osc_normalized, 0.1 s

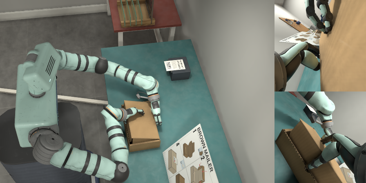R 457 7 100, 20 5 -98, 92 33 20, 81, tips 12 -7 104, 17 89 104, 3 90 105. L 584 -8 55, 13 -36 -92, -5 93 -37, 26, tips 14 -20 104, 18 -59 105, 4 -59 106. Base. Camera 292 -852 1563, 12 57 -81, 99 -17 3

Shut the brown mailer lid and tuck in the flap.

[-0.035, 0.000, -0.018, 0.007, 0.005, -0.004, -0.73, 0.000, 0.000, 0.000, 0.000, 0.000, 0.000, 0.000, 0.000, 0.000, 0.000, 0.000, 0.000, 0.000, 0.000, 0.000, 0.35, 0.000, 0.000, 0.000, 0.000, 0.000, 0.000, 0.000, 0.000, 0.000, 0.000, 0.000, 0.000]
